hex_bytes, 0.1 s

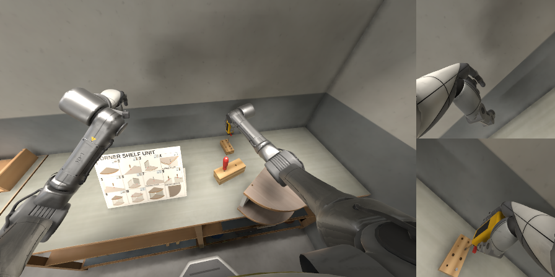R 142 624 728, -2 100 4, -32 -4 95, 35, tips 14 23 134, 26 74 135, 6 75 135, -11 71 131. L -352 344 504, -20 90 40, 6 41 -91, 42, tips 12 -11 131, 16 -91 132, 7 -47 80, -11 -44 71. Base. Head -9 45. Camera 812, 0 71 71, 100 0 0

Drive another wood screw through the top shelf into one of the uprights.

800800800800800800CCA80080080080080080080080080080080080080080080080080080097D800800800800800800800800800800800800800800800800800
